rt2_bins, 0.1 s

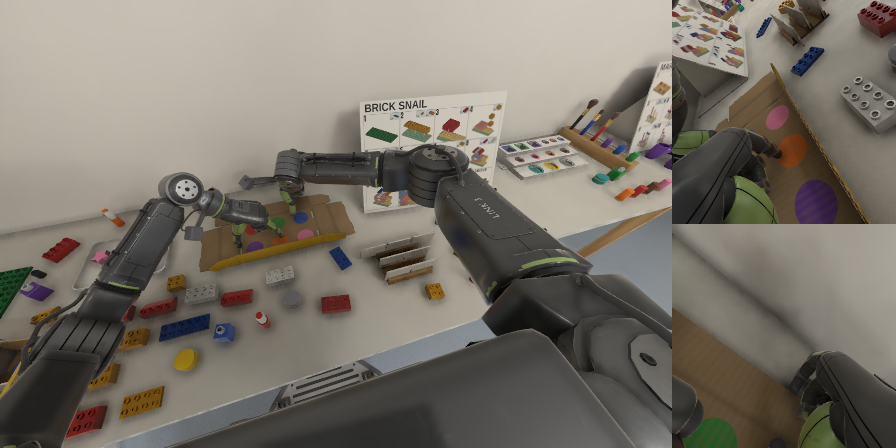R 594 -7 5, -8 0 -100, 100 4 -8, 30, tips 16 17 107, 16 81 109, 6 44 74, -10 40 66, -22 39 60. L 488 88 13, 0 -1 -100, -3 100 -1, 68, tips 18 10 122, 17 -102 125, 6 -43 75, -10 -40 67, -21 -39 60. Base. Head -15 51. Camera 93 -19 516, 60 -16 -78, -26 -97 0

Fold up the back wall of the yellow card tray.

0 128 128 128 128 128 128 215 128 128 128 128 128 128 128 128 128 128 128 128 128 128 128 128 128 128 128 128 128 114 128 128 128 128 128 128 128 128 128 128 128 128 128 128 128 128 128 128 128 128
